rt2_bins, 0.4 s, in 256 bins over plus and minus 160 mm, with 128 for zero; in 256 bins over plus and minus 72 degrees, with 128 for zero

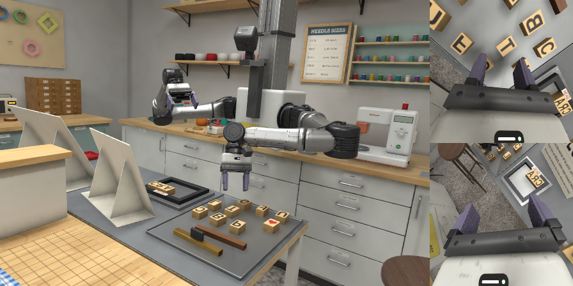R 471 -36 307, 11 77 -63, 98 -20 -8, 94. L 506 346 85, 24 36 -90, 84 -54 0, 53. Base. Camera 1122 1004 409, -61 -77 -20, -79 61 6

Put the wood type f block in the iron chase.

0 128 128 128 128 128 128 0 96 167 126 143 120 188 112 128 128 128
